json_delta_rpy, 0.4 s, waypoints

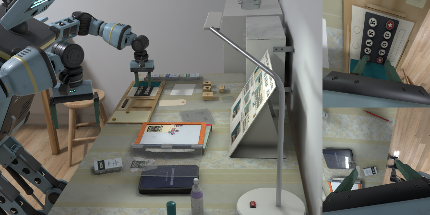R 437 -337 254, -2 -2 -100, -94 -35 2, 110. L 426 564 29, -1 0 -100, -100 -1 1, 49. Base. Camera 936 -1486 808, -19 90 -40, 98 17 -7

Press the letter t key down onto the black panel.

{"right": {"position": {"x": 0.7, "y": 0.5, "z": -0.1}, "rotation": {"roll": 0.3, "pitch": -0.1, "yaw": -0.1}}, "left": {"position": {"x": -0.1, "y": -6.7, "z": 3.6}, "rotation": {"roll": 0.3, "pitch": 0.0, "yaw": 0.0}}, "base": {"forward": -0.1, "left": 0.4, "turn_left": 0.0}}
